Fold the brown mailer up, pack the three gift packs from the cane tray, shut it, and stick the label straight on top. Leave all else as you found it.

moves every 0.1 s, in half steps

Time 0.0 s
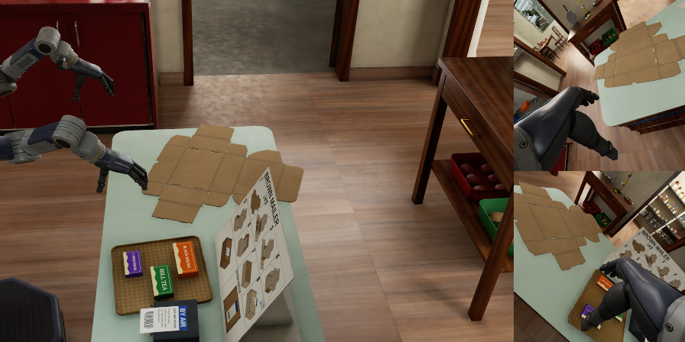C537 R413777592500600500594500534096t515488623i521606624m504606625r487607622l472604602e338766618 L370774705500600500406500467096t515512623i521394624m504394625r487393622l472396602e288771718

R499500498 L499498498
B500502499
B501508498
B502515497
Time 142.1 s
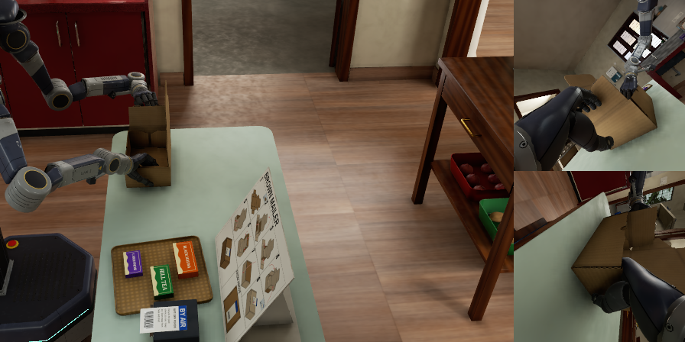C537 R421824657560580508491497600006t514535624i521555624m504556625r488556622l473557609e361759562 L410807723535554423489584554066t515494624i521413625m504413625r487412622l473410609e327796742

L511494450500512500500
L511498453502512499500
L510500459503510500500i501499500
L508502463504510502500
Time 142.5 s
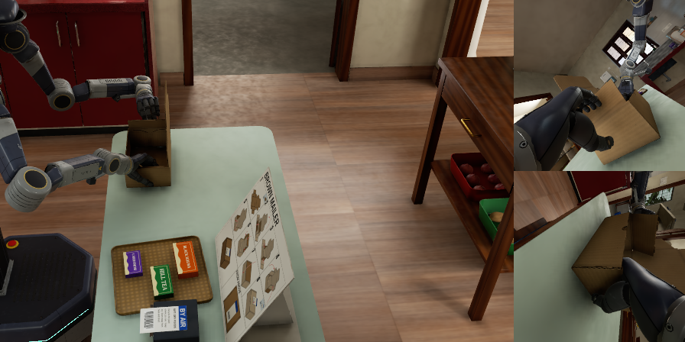C537 R421824657560580508490497600006t514535624i521555624m504556625r488556622l473557609e361759562 L412807714528555421493583555065t515494624i521414625m504413625r487412622l473410609e331795741

L507504465506510501500
L506504471506508501500i500498500
L504502482
L501502494503502500500
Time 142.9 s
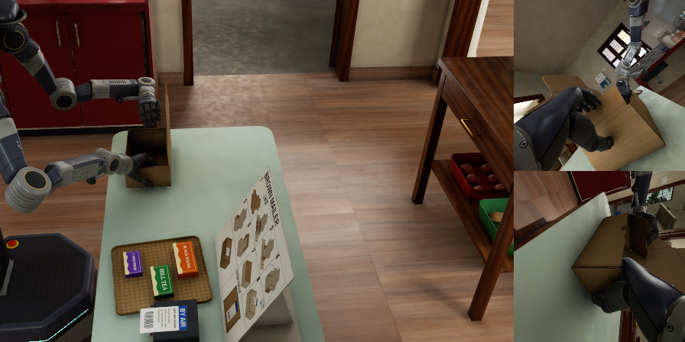C537 R421824657560580508491497600006t514534624i521555624m504556625r488556622l473557609e361759562 L413807709524557421496581558067t515494624i521412625m504413625r487412622l473410609e333794740

hold
hold
L504500492514506502500t500496500i500505500m500504500r500504500l500504500
L508500487530512503500t500488500i500513500m500512500r500512500l500512500
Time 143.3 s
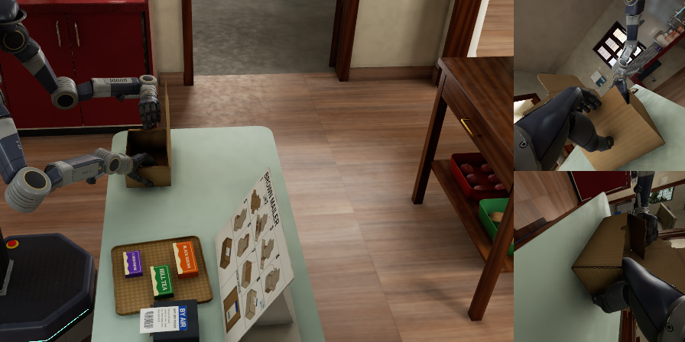C537 R421824657560580508491497600006t514534624i521555624m504556625r488556622l473557609e361759562 L414807708520564425497576564064t515494624i521414625m504415625r487414622l473414609e334793741

L508500487538506502500t499500500i500513500m500512500r500512500l500512500
L503500488544498503500t499501500i500512500m500512500r500512500l500511500e494500509
L501502487548494505500t499496500i500501500m500499500r500503500l500501500e493500510
L503506490551494505500t500489500i500502500m500499500r500502500l500501500
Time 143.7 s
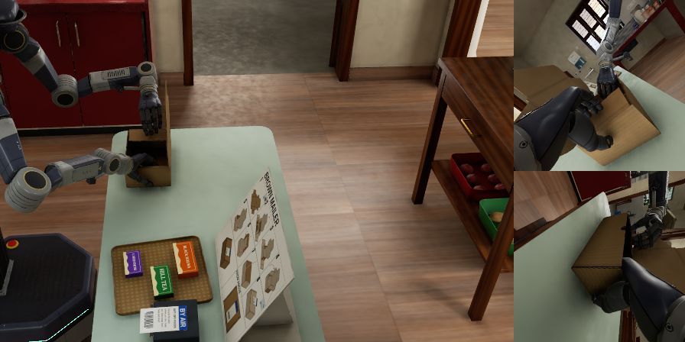C537 R421824657560580508491497600006t514534624i521555624m504556625r488556622l473557609e361759562 L414809707517586452494550587052t515491625i521424625m504424625r487426622l473424609e335792743

L503510490555492505500t500487499i500502499m500500499r500501500
L503512490556492502500i500504499m500503499r500503500l500503500
L503516493546494496500i500505500m500504500r500504500l500504500
L500520497536494492500t500494499
